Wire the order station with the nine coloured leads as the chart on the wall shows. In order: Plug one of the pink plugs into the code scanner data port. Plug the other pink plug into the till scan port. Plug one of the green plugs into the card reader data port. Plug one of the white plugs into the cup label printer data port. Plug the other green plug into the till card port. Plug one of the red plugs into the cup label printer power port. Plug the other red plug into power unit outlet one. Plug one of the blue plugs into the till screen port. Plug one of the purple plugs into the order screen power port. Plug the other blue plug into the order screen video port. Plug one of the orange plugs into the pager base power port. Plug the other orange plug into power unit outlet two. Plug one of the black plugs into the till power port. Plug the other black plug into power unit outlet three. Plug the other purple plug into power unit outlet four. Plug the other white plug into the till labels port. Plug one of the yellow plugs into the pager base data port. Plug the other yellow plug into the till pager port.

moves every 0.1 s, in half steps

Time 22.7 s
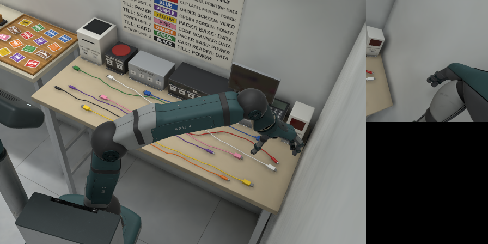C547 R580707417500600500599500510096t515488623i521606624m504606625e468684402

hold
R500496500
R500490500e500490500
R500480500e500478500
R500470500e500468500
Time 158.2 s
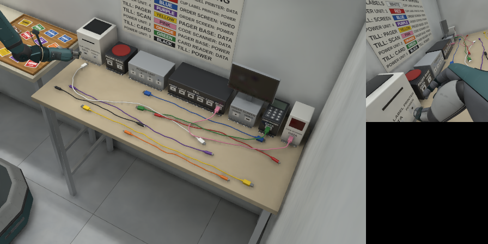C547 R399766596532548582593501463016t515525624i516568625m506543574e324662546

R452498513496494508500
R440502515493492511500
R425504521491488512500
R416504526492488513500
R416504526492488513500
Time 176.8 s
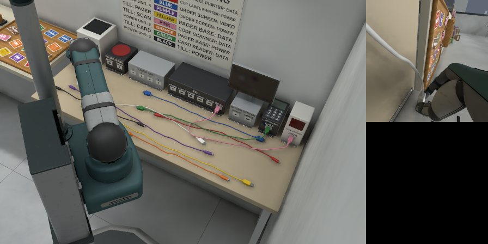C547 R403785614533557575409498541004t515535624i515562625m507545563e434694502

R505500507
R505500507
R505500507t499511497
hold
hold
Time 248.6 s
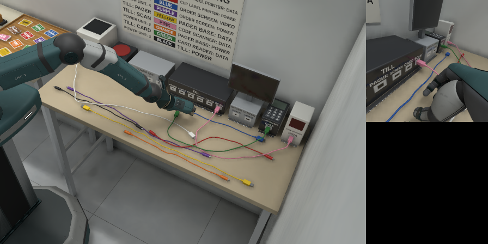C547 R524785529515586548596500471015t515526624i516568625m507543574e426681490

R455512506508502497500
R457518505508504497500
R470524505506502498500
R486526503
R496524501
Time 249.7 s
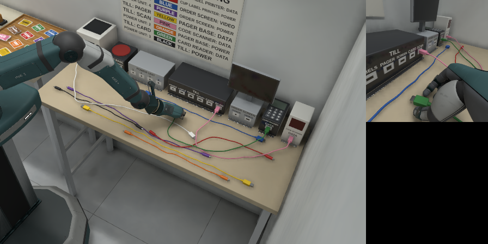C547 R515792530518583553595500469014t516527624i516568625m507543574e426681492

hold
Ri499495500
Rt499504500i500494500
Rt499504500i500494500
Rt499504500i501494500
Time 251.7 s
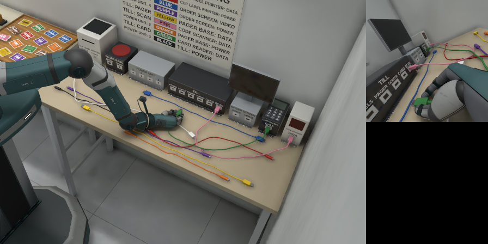C547 R517793532551535579584500446006t515531624i516559626m507543569e430698493

hold
hold
R500498500t501505499i501494498m500501499
R500494500t501506499m500501498
R500490500
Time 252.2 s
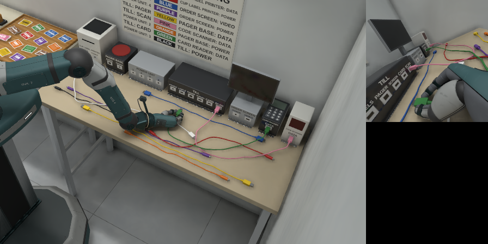C547 R517792532551535579584500446006t515531624i516559625m507544568e430698493

R500484500m500500498
R500478500
R500474500
R498474501
R498482501
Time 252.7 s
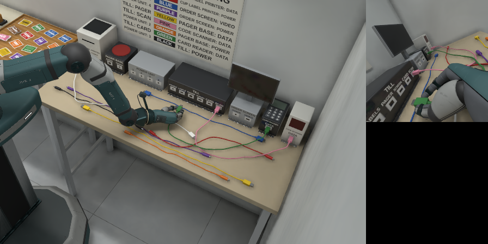C547 R517786532551535579584500446006t515531624i516559625m507544567e429692493

hold
R500500500
hold
R501498497
R507488489498502501500
R517478477494504502500
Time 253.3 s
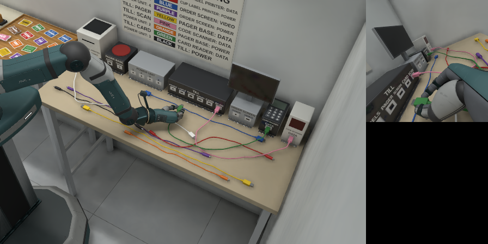C547 R518785530552536578583500445006t515531624i516559625m507544567e429691492

R532476459491506505500
R549478448490508508500
R569486456488506509500
R585494476486504509500t500507498i501494498
R577506508488498509500t500508498i501493498m500500499
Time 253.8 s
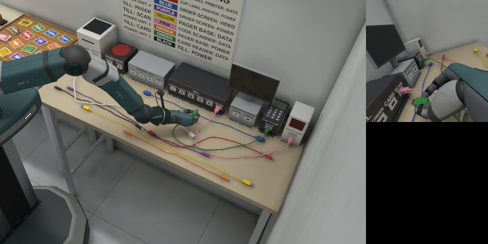C547 R535781521552547571581500441006t515531624i516559625m507544567e430690486

R560514538493494505500t500509498i501492498m500500498
R544516546495494504500t501510497i502490497m500500497
R533514537497496503500t501511497i502489496
R518506519t501512497i502488496m500501498
R505502507
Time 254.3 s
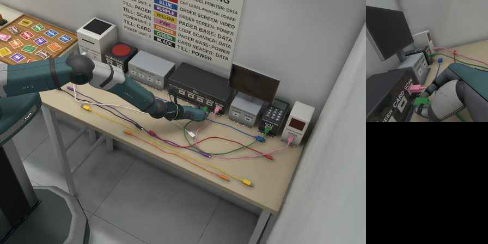C547 R544785530547551572583501445005t515532624i516558625m507544564e431701489

R498498501499500498500t501510497i501490497
R498500501t501506498i501493498
R500500500t501505498i501494498m500499501
R501500502m500499502
R505502507499500503500t500506499
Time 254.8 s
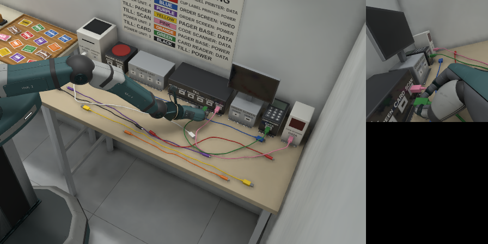C547 R544785530547551572584500445006t515531624i516558625m507544564e431701490

R509504512500498506500i501495499
R510504516498498507500
R510502516498498507500
R507500514
R507500512
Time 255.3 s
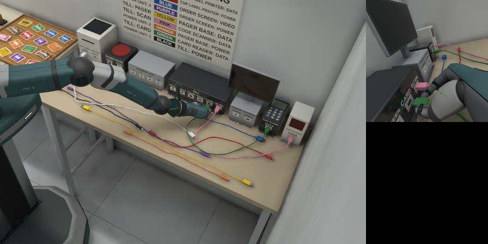C547 R546786535544554572584504446006t515531625i516559626m507544565e431705491

R506500511
R507500508500498500500
R505500507
R505498507t502506498i501493497m500500501
R502500506t502507498i501492497
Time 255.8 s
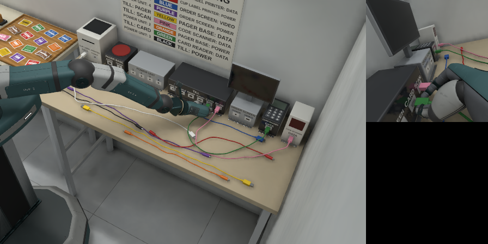C547 R548785536543554572585504447005t514531624i516559625m507544565e431707491

Rt503508498i501491497m500500499
Rt503510498i501490497
Rt503511497m500501498
Rt503516495i502485494
R503500503503502508500t505527490i505475488m499500500
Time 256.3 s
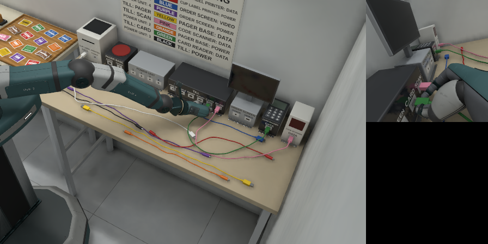C547 R548786536543554572584505447005t514532624i516558625m507545564e431707492

R503500503507506514500t506535483i507466481
R502500506507504512500
R503500509t506535483m500500499
R504500511
R503500514t507534484
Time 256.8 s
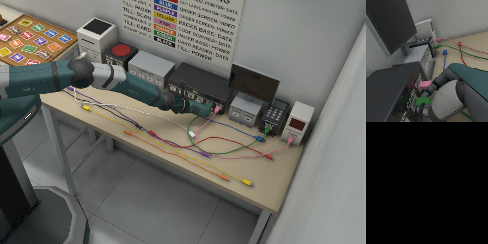C547 R548785537541554573582512445003t513534623i516558625m506545563e431707492

R504502516500498500500
R504502518
R503502520
R504502522499498498500
hold
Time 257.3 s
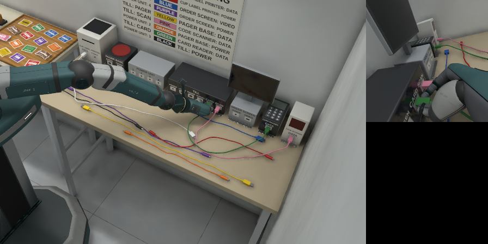C547 R548786538540555573583512445003t512534623i516558625m506545563e431709492

R502500516500498500500t509534484
hold
Rt507534484i507466481
R501502502500500500500
hold
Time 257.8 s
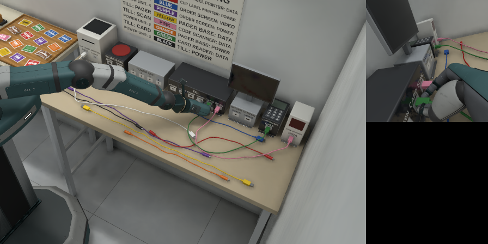C547 R548786538540555573583512445003t513533624i516558625m506545563e431709492

hold
R500500506
R500500500500500500500 B500500500
hold
hold
hold
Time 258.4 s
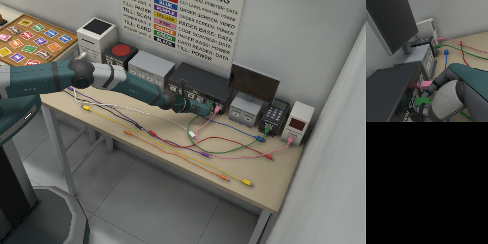C547 R548786538540555573583512445003t513533624i516558625m506545563e431708492

R500500500
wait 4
Rt503520493i503480492
Rt500502500i500498500
Rt500498500i500502500
Rt500497500i500504500
Rt501494499i500507499m500500502
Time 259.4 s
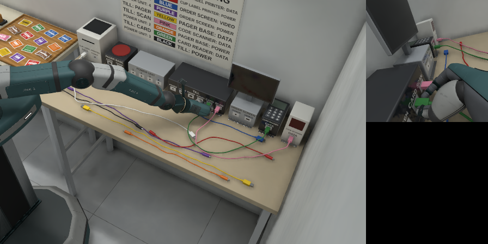C547 R548786538541555573583512445008t513530624i516560625m506545563e431708492

R499500503t502495500i500508500
Ri499506500m500499507
Rt501499500i499502500m500499504
Rt501501500i499501500m500497505
Rm500499504
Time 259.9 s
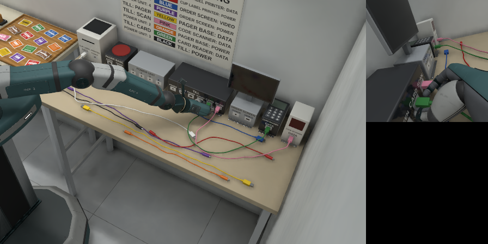C547 R548786538540555573583512445015t514526624i515567625m506543569e431708492

Ri500501501
Rm500500502
Rm500501502
R497494499
R494484494
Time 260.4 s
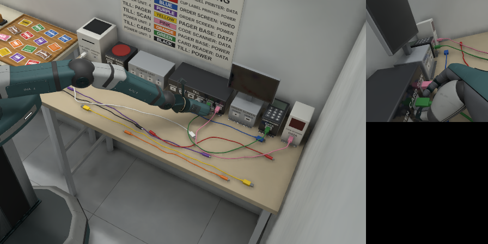C547 R548785538541555573583512445014t515526624i515568626m506543573e431708492

R489468487500502500500m500501501
R487452481
R488444479500502500500
R489446483500502500500
R492460490
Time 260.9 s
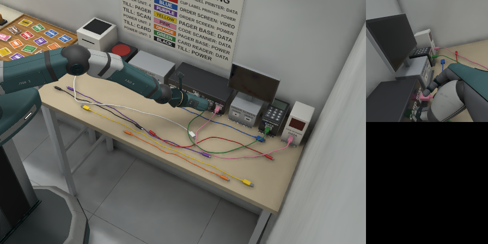C547 R545772533542554573582512444014t515526624i515568626m507543574e430692490

R497480497
hold
hold
Rt500499501i500501500
Rt500492502i499510501
Rt500479502i499523501
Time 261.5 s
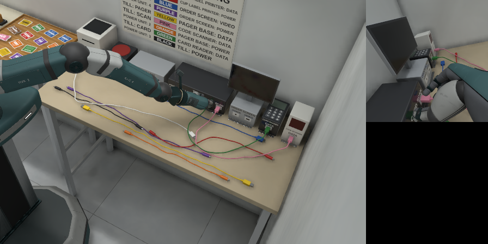C547 R545771533542555573582512444021t515522625i515573627m507544574e429690490

Rt500469500i500529500
Rt501469497i501528497
hold
Rt500490497
hold
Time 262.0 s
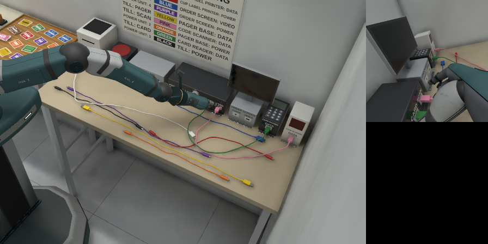C547 R545771533542555573582512444070t515488623i515604624m507544574e429690490

hold
hold
R488502496480488499500t500515502i500490501
R475506494462476495500t500517500i499487501
R468510493453470494500t500516497i500488500
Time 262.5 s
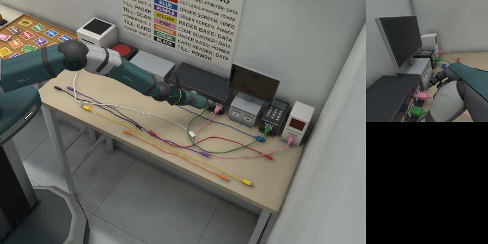C547 R541772532536566566588500452052t515502624i515593626m507544574e429687490

R465514491449468493500t500511490i500490491
R464516490449466493500t501512484i501489484
R464516490449466495500t501510486i501489483
R462516490449464495500t501512491i501490490
R463516492451462494500t501511496i501489496
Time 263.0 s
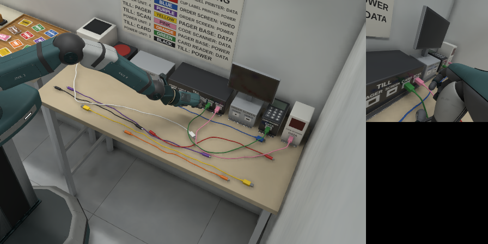C547 R531777528524590537597479488026t516519607i516576608m507544574e427681489

R463518492451462494500t501511499i501489500
R464516490451462494500t501509500i501495500
R464516490454460495500i501495500
R463516492454460495500t499496500i500498499
R463516492454458495500t500501497i502490496m500500498
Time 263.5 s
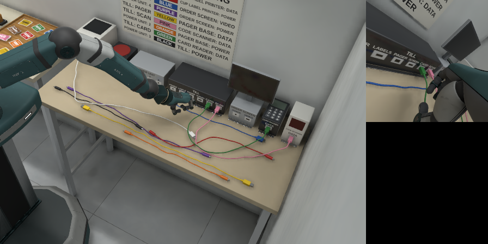C547 R521782524521598503592479534013t517527607i518566607m507544574e424676490

R463516492456458495500t500500499i500498500m500500501
R465516491456458495500m500500501
R465518491457458494500t500502500i499499501m500500501
R469522492460460495500t501508498i501492497m500500497
R476524494464464496500t500501501i500501501m499500500
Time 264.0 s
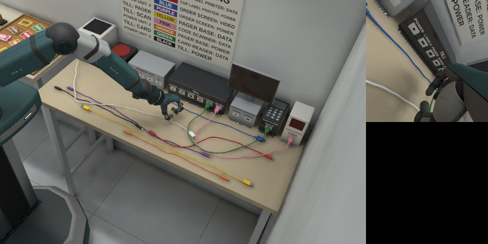C547 R513787521531592475570496571004t518532605i519559606m507544573e423673491

R486518497478478499500i499503501m500500501
Rm500500502
hold
Ri500501500
R498502501
R489512506499498498500
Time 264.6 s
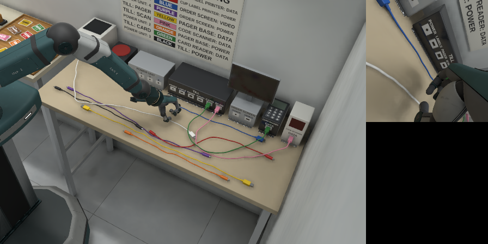C547 R511789520533590471566500576009t517530607i518564608m506543574e423674492

R481524513499496498500
R485530512
R493528505
R496524501
R498518501500500500500
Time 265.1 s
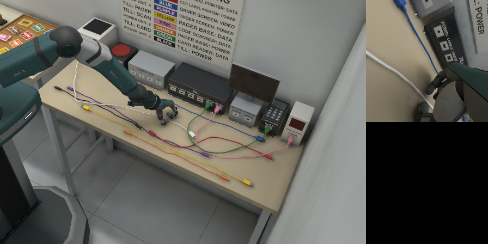C547 R509796522534590472564500577009t517530606i518564607m506543574e424678494

hold
hold
hold
Rt501505500i501496501
hold
hold
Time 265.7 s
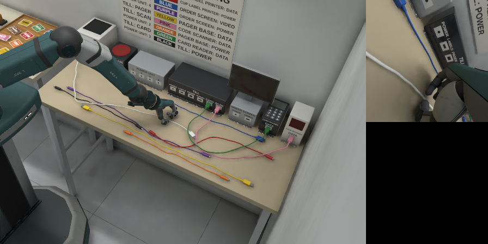C547 R509796523534590472564499577004t518534606i519561607m506543574e424678494

Ri500496500
Ri500496501
Rt500497500i500496501
Rt500496500i500496501
Ri500496500
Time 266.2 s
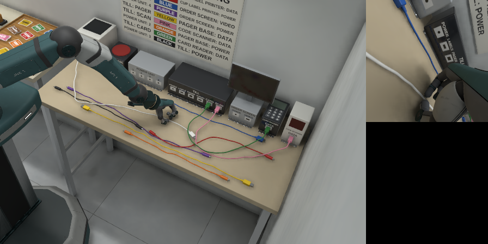C547 R509796523534590472564499577002t518532606i519556607m506543574e424678494

R499508496i500496500
Ri500496501
Rt500502500i500499500
Rt501506498i501497498m500500497
Rt501509497i501494497
R499506496t501508497i501494497m500500497
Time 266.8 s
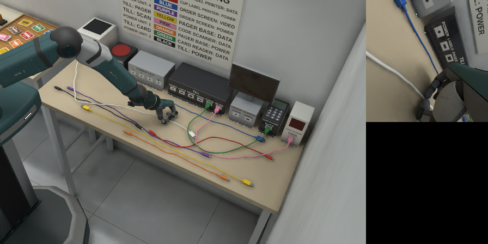C547 R509797523534590472564499577000t518536604i520551605m507543572e424679494

Rt501506498i501495499m500500497
Rt501506497i501495498m500500497
Ri501494498m500500497
Rt500507497m500500497
Rm500500497
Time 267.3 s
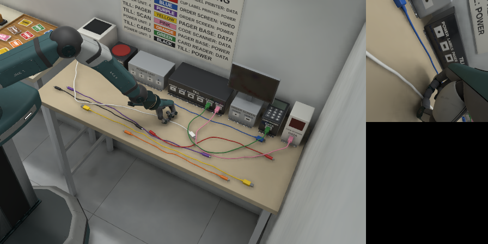C547 R509796523534590472564499577000t518537605i520550606m507544568e424678494

R495498498i501493497m500500497
R492482501t501508496m500500497
R482474509501500502500
R468478518503500501500t501507497i501495497m500501498
R460490525505498502500t500505498i500497498
